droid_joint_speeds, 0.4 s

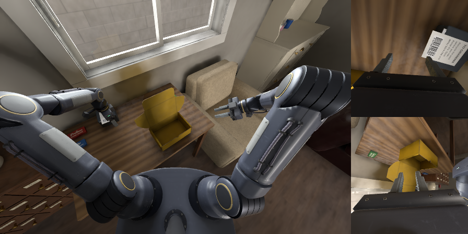R joints -6 30 -44 101 53 77 30, 451 -237 973, 17 77 -62, -98 8 -16, 30. L joints 38 34 20 90 -38 56 -48, 469 408 872, -1 0 -100, 74 67 0, 84. Torso joints 501. Base. Head 0 54. Camera 46 1 1504, 58 0 -81, 0 -100 0

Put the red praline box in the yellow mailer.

[0.00, 0.00, 0.00, 0.00, 0.00, 0.00, 0.00, 0.73, 0.25, 0.02, 0.00, -0.20, 0.08, 0.06, -0.38, 0.24, 0.000, 0.000, 0.000, 0.000, 0.00, 0.00]
